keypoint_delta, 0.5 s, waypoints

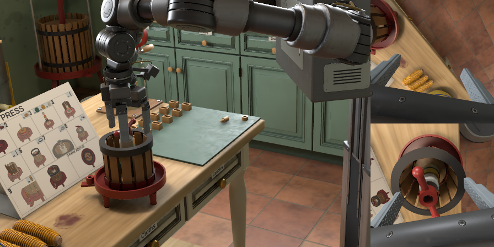R -205 694 1650, 0 100 0, 88 0 -48, 110. L -184 586 1388, 0 100 0, 12 0 -99, 110. Base. Camera 916, -2 39 92, 100 6 0

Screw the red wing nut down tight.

R570501495494500487506499513 L501500501499499499499499499 B500500500
